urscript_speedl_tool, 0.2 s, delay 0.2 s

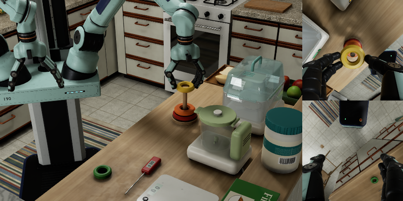R -448 699 1384, 0 100 0, 98 0 18, 152, tips 0 -92 177, 15 90 178, -15 90 178. L 116 771 1501, 1 100 0, -98 1 -18, 64, tips 0 45 177, 15 -43 178, -15 -41 178. Camera 939, -1 49 87, 100 3 0

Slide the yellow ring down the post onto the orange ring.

speedl(in_tool([0.000, -0.001, 0.000, -0.01, 0.01, 0.00]), a=5) # right
rq_move(0) # right
set_thumb([0.000, 0.000, 0.000]) # right
set_index([0.000, 0.000, 0.000]) # right
set_middle([0.000, 0.000, 0.000]) # right
speedl(in_tool([0.015, 0.017, -0.005, 0.01, -0.01, 0.00]), a=5) # left
rq_move(173) # left
set_thumb([0.000, 0.000, 0.000]) # left
set_index([0.000, 0.000, 0.000]) # left
set_middle([0.000, 0.000, 0.000]) # left
